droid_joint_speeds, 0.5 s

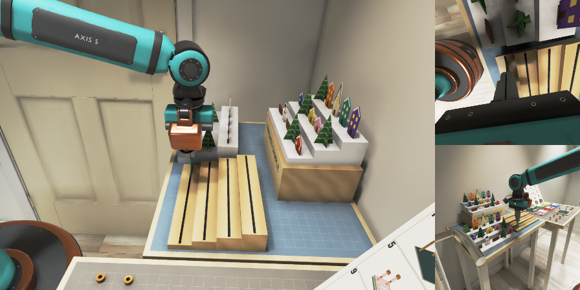R joints -31 3 105 0 71 104, 586 317 76, 0 0 -100, 95 30 0, 1. Camera 837 -243 475, -26 81 -53, 95 32 2

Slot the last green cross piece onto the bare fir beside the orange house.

[-0.13, 0.06, -0.41, 0.00, 0.35, -0.40, 1.00]
